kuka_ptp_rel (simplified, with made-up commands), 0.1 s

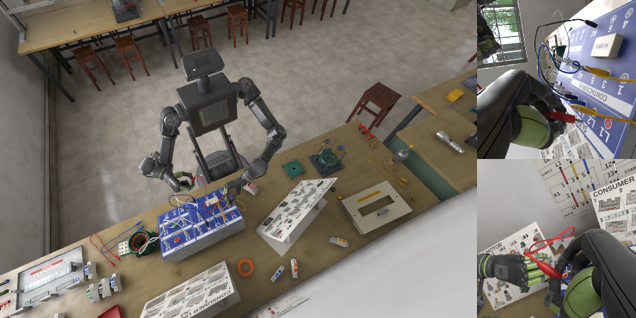R joints 19 29 30 129 77 -90 57, 418 -246 1122, 20 89 -40, 98 -20 5, 0, tips 19 36 106, 19 56 107, 7 45 62, -10 43 56, -22 42 51. L joints 65 11 -57 80 88 -56 -94, 545 -133 1011, 60 -51 -62, 63 78 -3, 0, tips 14 -41 123, 21 -60 126, 4 -51 124, -13 -50 122, -27 -52 109. Torso joints 412. Base. Camera 901 -230 2018, -47 20 -86, 46 89 -4

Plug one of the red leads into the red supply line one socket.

R: PTP_REL {A1 -3.09, A2 -0.85, A3 2.13, A4 -2.72, A5 2.48, A6 -0.53, A7 -6.73}
L: PTP_REL {A1 -0.87, A2 -0.82, A3 0.40, A4 -2.28, A5 1.30, A6 0.27, A7 -3.24}
